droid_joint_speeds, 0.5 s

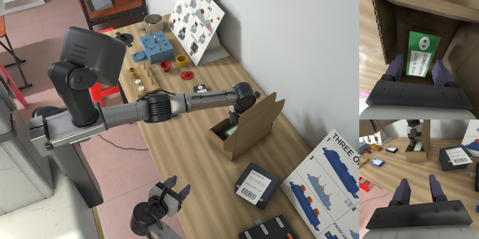R joints 51 17 -104 131 -26 -88 82, 339 72 166, 82 48 -31, 51 -86 0, 45. L joints 60 19 -47 42 48 -88 29, 684 281 66, 0 0 -100, 26 -96 0, 68. Torso joints 378. Base. Camera 198 -435 1116, 20 62 -76, 92 -38 -7

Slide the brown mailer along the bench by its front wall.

[0.00, 0.00, 0.00, 0.00, 0.00, 0.00, 0.00, 0.53, 0.10, 0.09, 0.05, -0.16, 0.03, -0.01, -0.22, 0.28, 0.000, 0.000, 0.000, 0.000]
